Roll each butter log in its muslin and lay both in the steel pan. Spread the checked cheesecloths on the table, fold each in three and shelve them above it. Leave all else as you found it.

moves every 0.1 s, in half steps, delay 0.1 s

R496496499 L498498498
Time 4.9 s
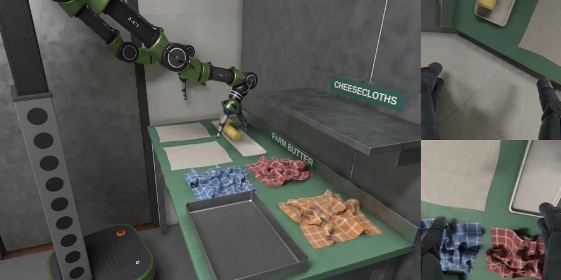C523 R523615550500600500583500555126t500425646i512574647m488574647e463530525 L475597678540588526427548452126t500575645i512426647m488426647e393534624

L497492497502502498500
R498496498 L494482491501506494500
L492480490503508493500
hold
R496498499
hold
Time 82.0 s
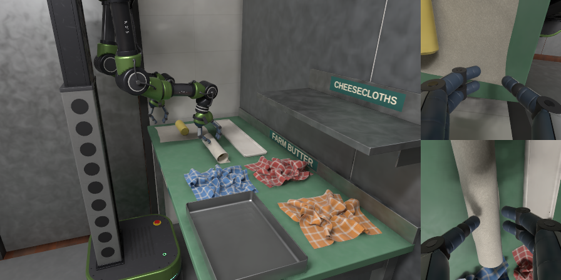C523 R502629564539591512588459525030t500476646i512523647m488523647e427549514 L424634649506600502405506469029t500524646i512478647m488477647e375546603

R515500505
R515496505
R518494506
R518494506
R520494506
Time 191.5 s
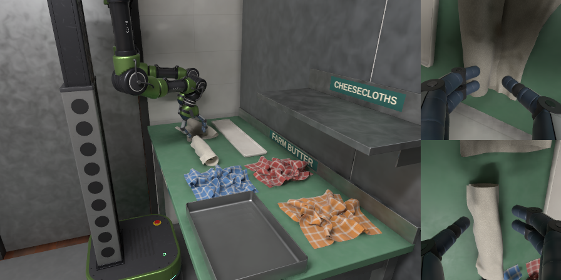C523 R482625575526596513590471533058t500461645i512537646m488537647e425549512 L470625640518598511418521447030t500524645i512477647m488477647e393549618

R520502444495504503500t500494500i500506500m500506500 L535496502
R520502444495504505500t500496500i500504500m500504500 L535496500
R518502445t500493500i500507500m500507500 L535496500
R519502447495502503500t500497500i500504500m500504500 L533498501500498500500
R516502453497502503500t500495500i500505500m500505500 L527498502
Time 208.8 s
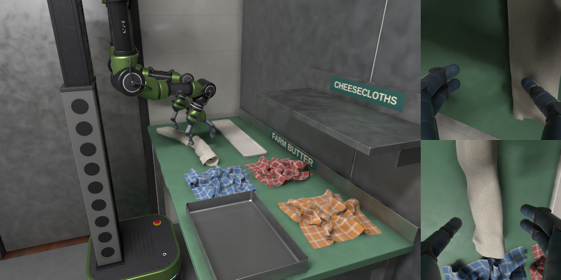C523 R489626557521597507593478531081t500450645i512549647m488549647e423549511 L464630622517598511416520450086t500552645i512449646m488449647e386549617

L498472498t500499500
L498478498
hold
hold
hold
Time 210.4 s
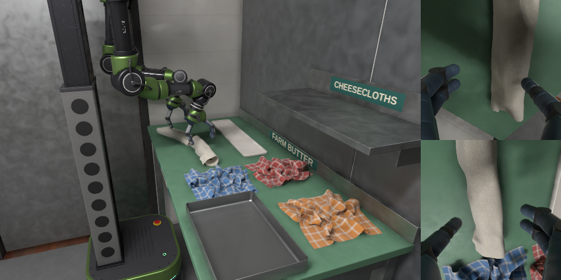C523 R489626557521597507593478531081t500450645i512549647m488549647e423549511 L456625615516598514426521436085t500552645i512449646m488449647e376548618

hold
L498500498
hold
hold
L496504499496500501500
L495512497495500503500
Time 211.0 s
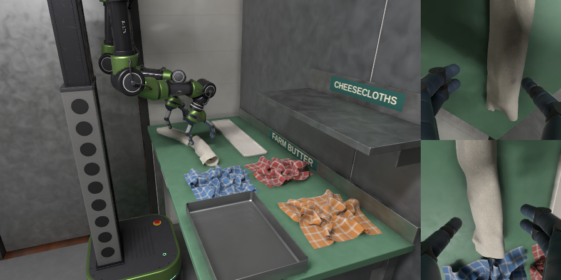C523 R489626557521597507593478531081t500450645i512549647m488549647e423549511 L455625613515598514427521435085t500552645i512449646m488449647e375547618

L493520497492500508500
L493528495490500512500
L491532496489500513500
L492534494489500513500
L490534494487500513500
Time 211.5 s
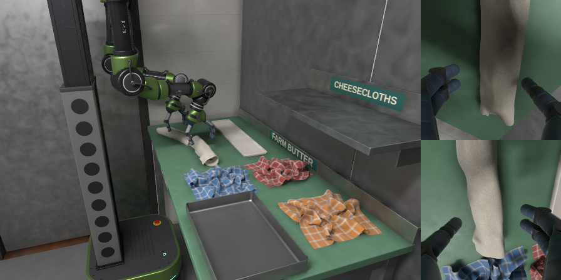C523 R489626557521597507593478531081t500450645i512549647m488549647e423549511 L454630612508599507426511434085t500552645i512449646m488449647e379548617

L490532494487500515500
L491532496487500515500
L491532496489500513500
L491528496490500510500
L493520497492500508500
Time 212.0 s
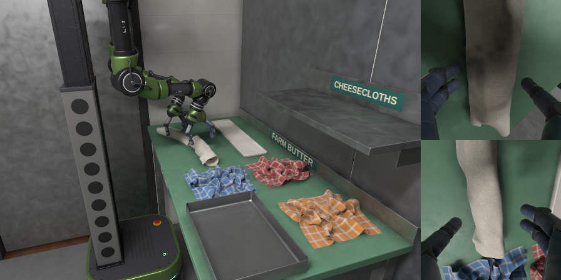C523 R489626557521597507593478531081t500450645i512549647m488549647e423549511 L452638611498600498426497433085t500552645i512449646m488449647e386549617

L495512497495500505500
hold
L498500498
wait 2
Lt500491500i500509500m500508500
Lt500487500i500513500m500512500
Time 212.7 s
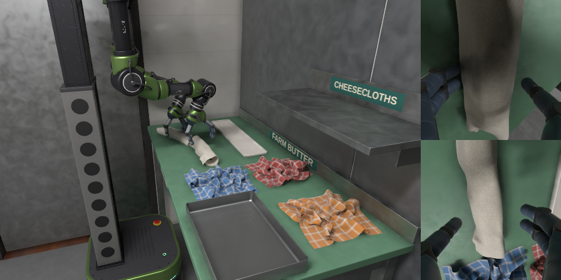C523 R489626557521597507593478531081t500450645i512549647m488549647e423549511 L451640611495600495426493433085t500552645i512449646m488449647e389549617

Lt500487500i500513500m500512500
Lt500488500i500512500m500512500
Lt500488500i500512500m500512500
Lt500488500i500512500m500512500
Lt500492500i500507500
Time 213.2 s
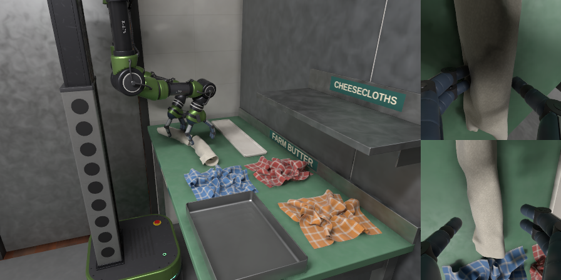C523 R489626557521597507593478531081t500450645i512549647m488549647e423549511 L451640611495600495426493433052t500535645i512466647m488465647e389549617

Lt500492499i500507499m500505499
Lt500483495i500513497m500511497
Lt500477493i500518496m500516496
Lm500516496
hold
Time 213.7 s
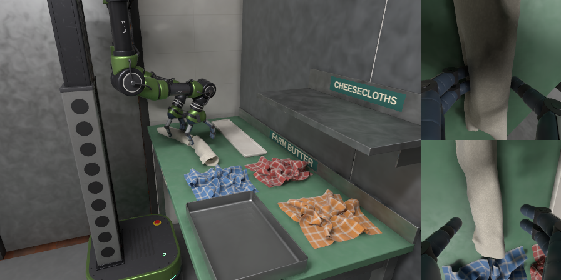C523 R489626557521597507593478531081t500450645i512549647m488549647e423549511 L451640611495600495426493433049t500533645i512466647m488468647e389549617

hold
hold
hold
hold
hold
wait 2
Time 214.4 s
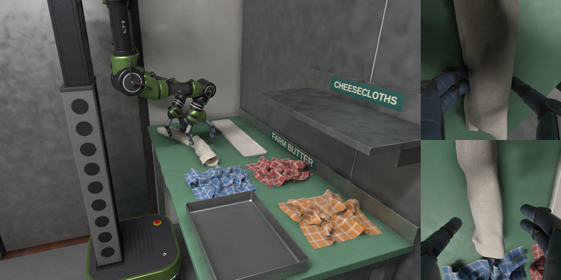C523 R489626557521597507593478531081t500450645i512549647m488549647e423549511 L451640611495600495426493433049t500533645i512465647m488468647e389549617

hold
hold
hold
hold
hold
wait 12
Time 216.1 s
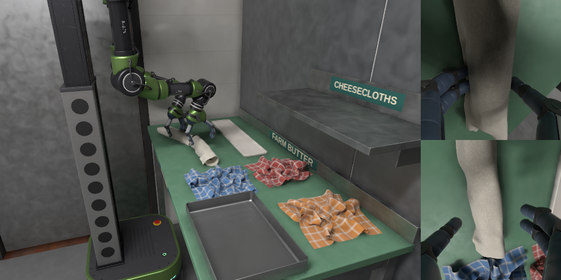C523 R489626557521597507593478531081t500450645i512549647m488549647e423549511 L451640611495600495426493433049t500533645i512466647m488468647e389549617

hold
hold
hold
hold
hold
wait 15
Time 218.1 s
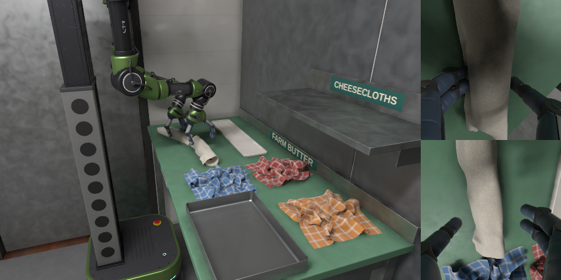C523 R489626557521597507593478531081t500450645i512549647m488549647e423549511 L451640611495600495426493433049t500533645i512466647m488468647e389549617

hold
hold
hold
hold
hold
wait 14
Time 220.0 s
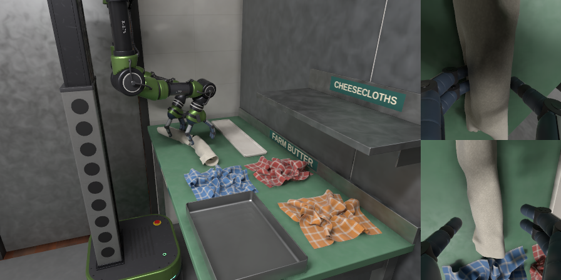C523 R489626557521597507593478531081t500450645i512549647m488549647e423549511 L451640611495600495426493433048t500533645i512466647m488468647e389549617

hold
hold
hold
hold
hold
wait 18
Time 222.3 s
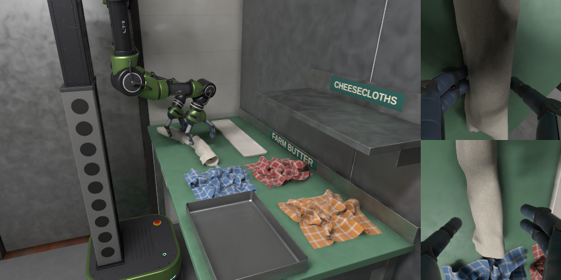C523 R489626557521597507593478531081t500450645i512549647m488549647e423549511 L451640611495600495426493433048t500532645i512466647m488468647e389549617

hold
hold
hold
hold
hold
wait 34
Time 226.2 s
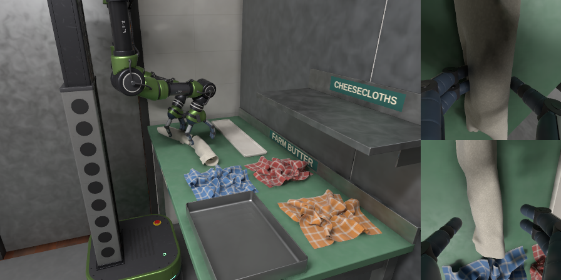C523 R489626557521597507593478531081t500450645i512549647m488549647e423549511 L451640611495600495426493433048t500532645i512466647m488468647e389549617

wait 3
L503498505502502498500
L507498511503504497500
L513498522505508493500
L516498527506510492500
L520496533506512490500
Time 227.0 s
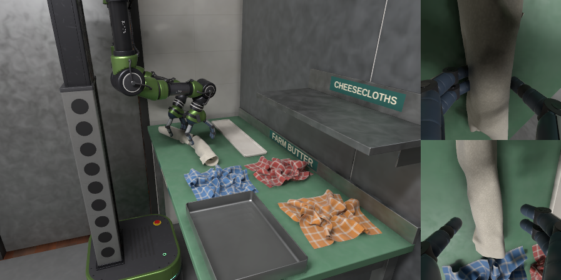C523 R489626557521597507593478531081t500450645i512549647m488549647e423549511 L453640613497600497424496435048t500532645i512466647m488468647e390549617

L520496533508512490500
L520496533508512488500
L519498531508512488500
L521498530508512490500
L521498530508514490500
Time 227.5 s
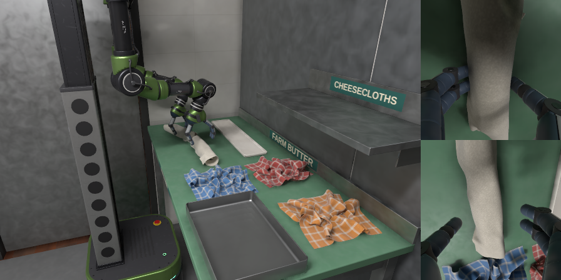C523 R489626557521597507593478531081t500450645i512549647m488549647e423549511 L457640620505600502418505442048t500532645i512466647m488468647e390549617

L521496530508514490500
L521496530508514488500
L521496530508512488500
L521498528509512486500
L521498528509512484500
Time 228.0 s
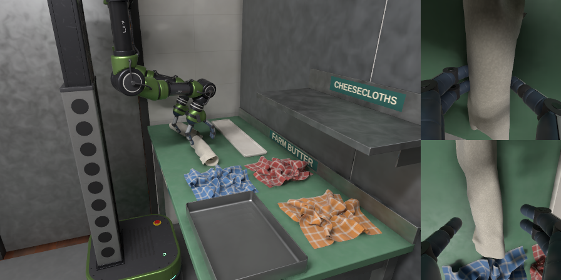C523 R489626557521597507593478531081t500450645i512549647m488549647e423549511 L462640627513599507414515451048t500532645i512466647m488468647e392549617

L521498528509512484500
L521498528507512484500
L520498526507514484500
L520498526507514484500
L520498526509514484500
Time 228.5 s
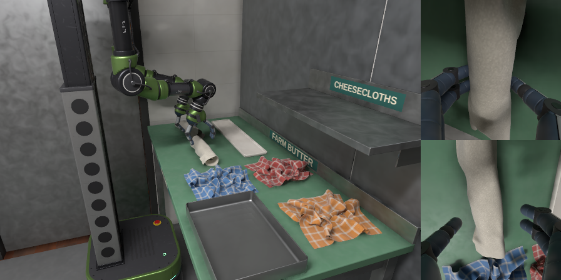C523 R489626557521597507593478531081t500450645i512549647m488549647e423549511 L468640633525596510412527460048t500532645i512466647m488468647e391549617

L520498526509512484500
L520498524509512484500
L517498521507510486500
L514498515504508489500
L508498508503504493500
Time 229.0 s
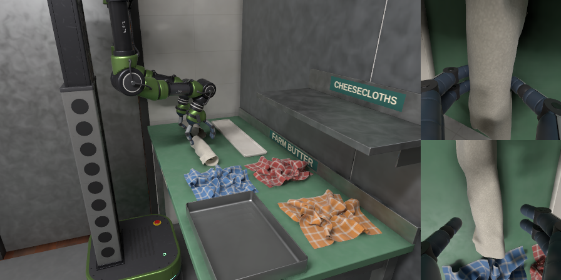C523 R489626557521597507593478531081t500450645i512549647m488549647e423549511 L472640638537592512413539470048t500532645i512467647m488468647e390549617

hold
hold
hold
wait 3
L498496498
hold
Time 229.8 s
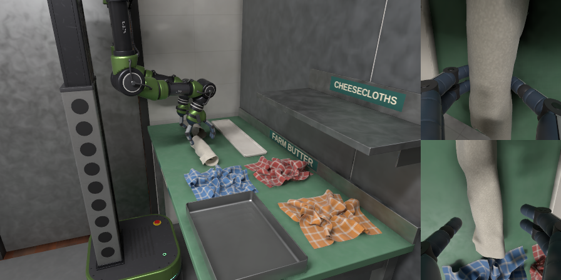C523 R489626557521597507593478531081t500450645i512549647m488549647e423549511 L473640639539591513413541471048t500533645i512467647m488467647e390549617

hold
hold
hold
hold
hold
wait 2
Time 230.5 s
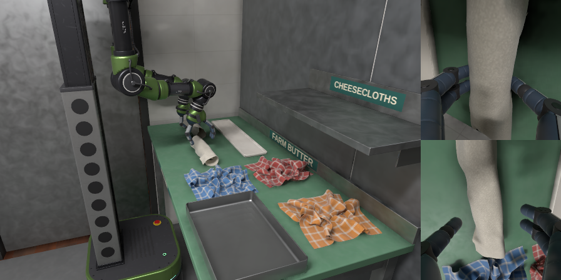C523 R489626557521597507593478531081t500450645i512549647m488549647e423549511 L473639639539591513413541471048t500532645i512467647m488468647e389549617

hold
hold
hold
hold
hold
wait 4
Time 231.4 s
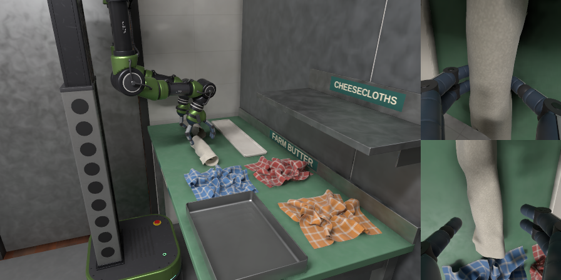C523 R489626557521597507593478531081t500450645i512549647m488549647e423549511 L473639639539591513413541471048t500532645i512467647m488468647e389549617

hold
hold
hold
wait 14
Lt500485496i500512497m500511497
Lt500498499i500502499m500500499
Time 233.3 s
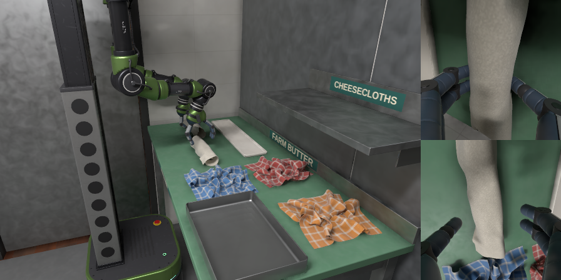C523 R489626557521597507593478531081t500450645i512549647m488549647e423549511 L473639639539591513413541471047t500532645i512467647m488468647e389549617

Lt500508500i500493499m500492500
Lt500510501i500491500m500491501
Lt500510501i500491500m500491501
Lt500505500i500496500m500496500
Lt500504500
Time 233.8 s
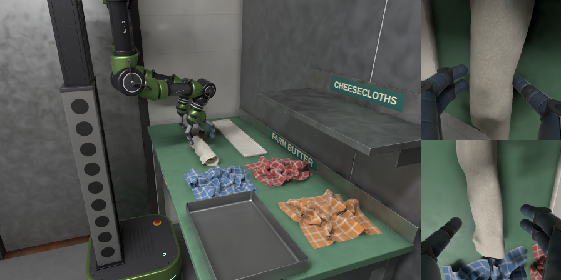C523 R489626557521597507593478531081t500450645i512549647m488549647e423549511 L473639639539591513413541471064t500540646i512459647m488459647e389549617

hold
Lt500504500
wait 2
L498492498498500502500
L498482498497500505500t500504500
L500468498498500509500
L501460496497500513500t500499500
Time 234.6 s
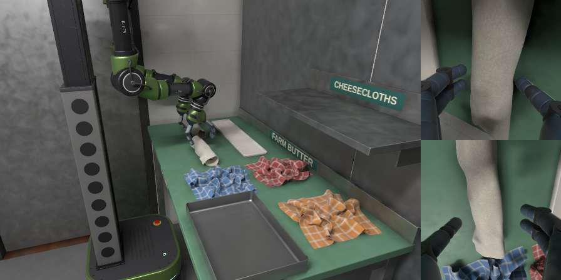C523 R489626557521597507593478531081t500450645i512549647m488549647e423549511 L473637639537592512413539471068t500544645i512459646m488459647e390549617

L501460496495500515500t500498500
L501464494495500515500
L498472492495500513500t500498500
L495478487497500513500
L485484479496500511500
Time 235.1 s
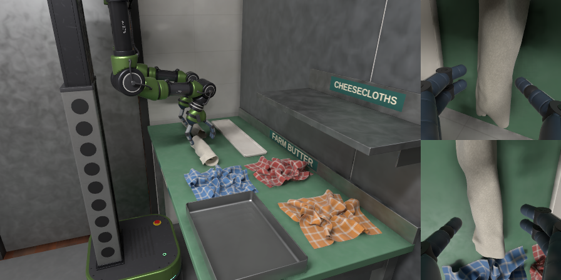C523 R489626557521597507593478531081t500450645i512549647m488549647e423549511 L473630638527596509409529470067t500543645i512459646m488459647e393549618

L475488473496500511500
L471492472496500509500
L470498474t500499500i500501500m500501500
L476506483499500504500
L483512489
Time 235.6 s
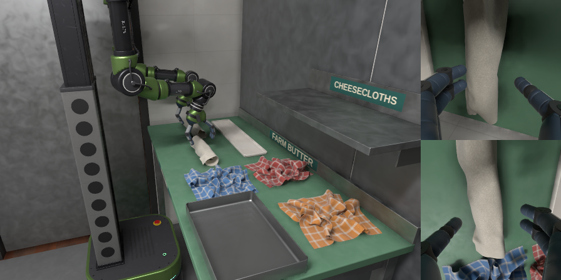C523 R489626557521597507593478531081t500450645i512549647m488549647e423549511 L468628633521598507407522469066t500542645i512459646m488459647e392549617

L491510496
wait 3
L498500498
hold
hold
L498502498
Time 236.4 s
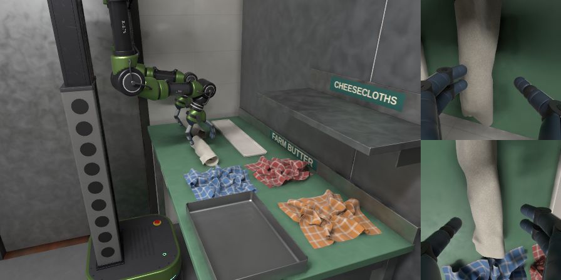C523 R489626557521597507593478531081t500450645i512549647m488549647e423549511 L467630632520598507407521469065t500541645i512459646m488459647e390549617

hold
hold
hold
L498506498
L496514499
L496520499
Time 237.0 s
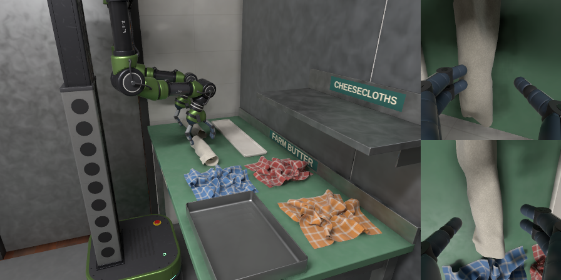C523 R489626557521597507593478531081t500450645i512549647m488549647e423549511 L467631632520598507407521469065t500541645i512459646m488459647e390549617

L496522499
hold
hold
L487510497i500504501m500504500
L483510496i500505501m500505500
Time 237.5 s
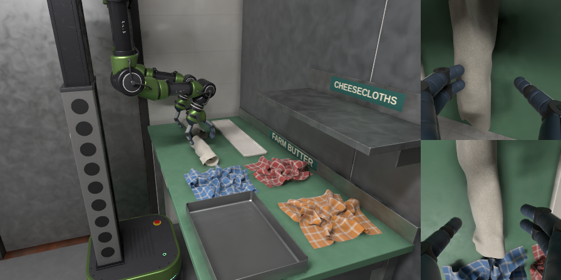C523 R489626557521597508592478531081t500450645i512549647m488549647e423549511 L467633632522597507408523469068t500541645i512456646m488456646e390549617

L476508493i500507501m500506500
L475510491m500507500
L474510492i500509500m500508500
L476512493m500508500
L476512493i500509501m500508500
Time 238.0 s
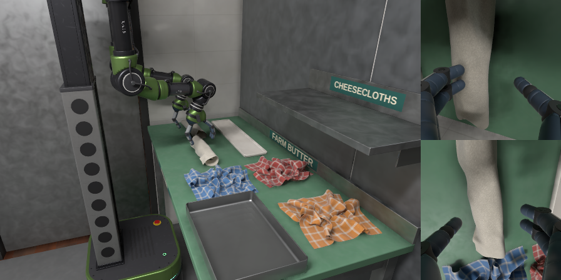C523 R489626557521597508592478531081t500450645i512549647m488549647e424549511 L464633631522597507408524469068t500541645i512456646m488457646e387549617

L478512493m500507501
L478514493
L478514495
L480516494i500501501m500501501
L483514496i500498501m500498501
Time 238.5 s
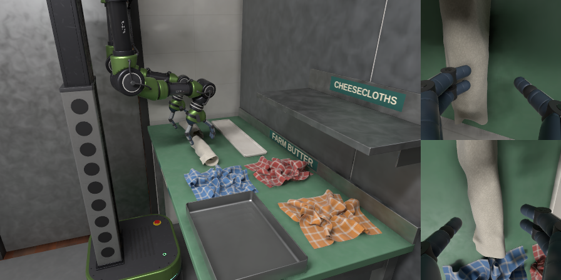C523 R488626557521597508592477531081t500450645i512549647m488549647e423549511 L459634629522597507408523469059t500541645i512465646m488465646e383548616

L483506496i500496500m500497501
L480504494i500495500m500496501
L480504492m500495501
L480504492m500496500
L482504494
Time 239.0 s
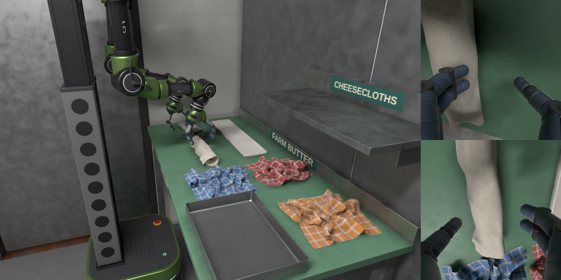C523 R489626557521597507593478531081t500450645i512549647m488549647e423549511 L456636628520598507407521469063t500541645i512461647m488462647e381548616

L485504495m500499499
L489502496
hold
L496500499
hold
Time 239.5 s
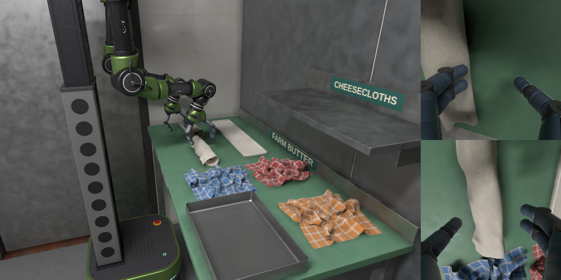C523 R489626557521597507593478531081t500450645i512549647m488549647e423549511 L453637627520598507407521469064t500541645i512460647m488460647e378548615

hold
L498488500t500502500i500498500m500498500
L498474500t500504500i500496500m500496500
L500460502t500504500i500495500m500496500
L505456503t500503500m500497500
L512464508t500504500i500496500m500496500
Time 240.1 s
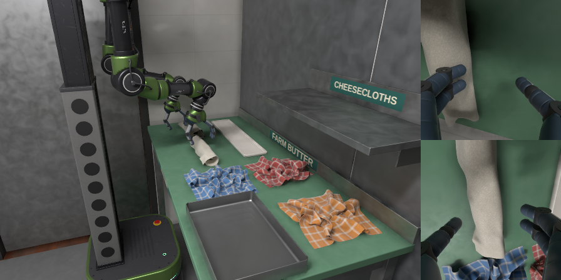C523 R489626557521597507593478531081t500450645i512549647m488549647e423549511 L453633627520598507407521469070t500544645i512457647m488457647e377548615

R498500500t500499500i500501500 L521478510498500502500t500504500i500496500m500496500
R500504500 L536490514t500504500m500496500
R500506500498500502500 L551494517t500504500i500496500m500496500
R500510500 L560498519498502502500
R500510500i500501500m500501500 L560498519499500504500t500504500i500496499m500496500
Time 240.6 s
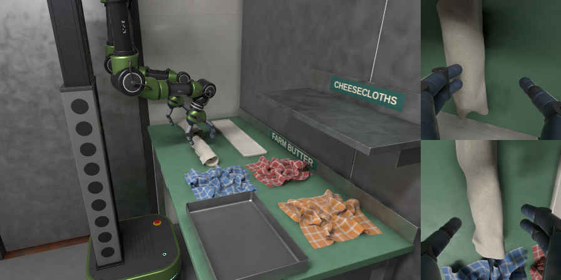C523 R489626557521598507593478531082t500450646i512549647m488549647e424549511 L458628630519598506407520469080t500550645i512452647m488452647e382548616

R500514500 L551500517499500506500
R500516498500500502500 L540502514497500507500t500502500i500498500
R498526498 L529518510496500511500i500499500
R498534500498500502500 L520536506494500518500
R498542500499500504500 L513548503494500520500
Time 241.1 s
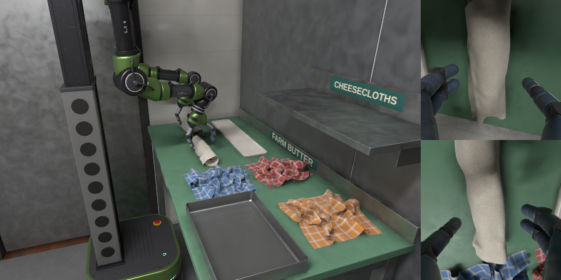C523 R489630557519598507593480531083t500449646i512550647m488549647e425549512 L469629633514599504406515469088t500553645i512448647m488448647e396549618

R500544500 L506552501494500520500
R500542500499500504500 L502544500495500515500
R500532500 L500534500496500511500
R498520498
L498508498
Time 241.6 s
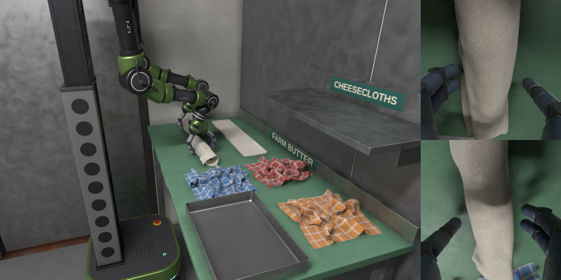C523 R489639557517598506593483531083t500449646i512550647m488549647e430549515 L471639634501600500405501469088t500553645i512448647m488448647e410547622

hold
L498500498
hold
hold
hold
